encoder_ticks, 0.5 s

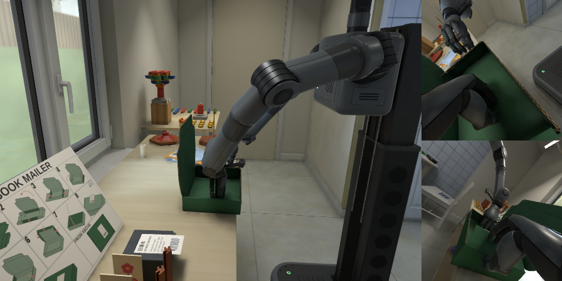R joints 14 61 -59 85 -20 40 54, 446 -169 774, 14 48 -87, 25 83 50, 40, tips 17 19 123, 26 76 125, 6 75 125, -15 75 121. L joints 73 36 -121 73 -38 23 100, 479 49 722, 1 19 -98, 1 98 19, 20, tips 17 -28 124, 25 -65 125, 6 -65 124, -14 -65 121. Torso joints 688. Base. Camera 467 1025 1242, 5 -96 -29, -100 -6 1
2202,2746,1379,3018,1819,2505,2659,40,17,19,123,26,76,125,6,75,125,-15,75,121,2881,2461,677,2882,1618,2304,3189,20,17,-28,124,25,-65,125,6,-65,124,-14,-65,121,688,0,0,2048

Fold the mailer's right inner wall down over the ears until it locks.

2377,2730,1231,2953,1685,2517,2780,41,17,18,123,27,75,124,6,75,125,-15,75,121,2871,2447,667,2864,1615,2303,3188,30,17,-28,124,27,-83,127,6,-65,124,-14,-65,120,687,0,0,2048
